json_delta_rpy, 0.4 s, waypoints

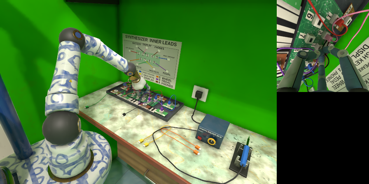R 637 194 936, 60 9 -80, 79 11 60, 4, tips 0 -5 142, 12 1 145, -13 2 145. Base. Camera -34 -445 1427, 61 63 -47, 73 -68 3

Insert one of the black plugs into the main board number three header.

{"arm": {"position": {"x": 2.3, "y": -2.7, "z": -7.9}, "rotation": {"roll": -0.1, "pitch": -0.7, "yaw": 0.1}, "grip": 0.00, "thumb": {"thumb_x": 0.0, "thumb_y": 4.4, "thumb_z": -2.7}, "index": {"index_x": -19.0, "index_y": -5.7, "index_z": -11.0}, "middle": {"middle_x": 18.3, "middle_y": -5.1, "middle_z": -10.2}}}
